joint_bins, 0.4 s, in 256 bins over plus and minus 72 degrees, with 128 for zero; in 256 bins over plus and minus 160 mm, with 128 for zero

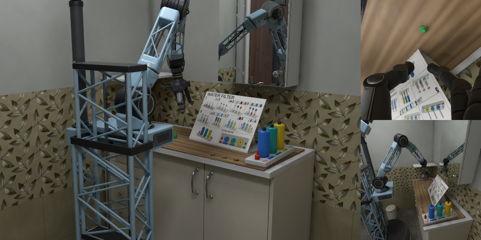R joints 8 30 34 108 -34 48 19, 678 165 1050, 11 -11 -99, 89 45 5, 26, tips 0 -26 176, 30 123 158, 0 23 178, -30 125 156. Torso joints 545. Base. Camera -1356 -1179 1493, 81 54 -20, 56 -83 0

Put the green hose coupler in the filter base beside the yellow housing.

126 146 130 115 141 139 131 43 128 128 128 128 128 128 128 128 128 128 128 128 128 128 128 128
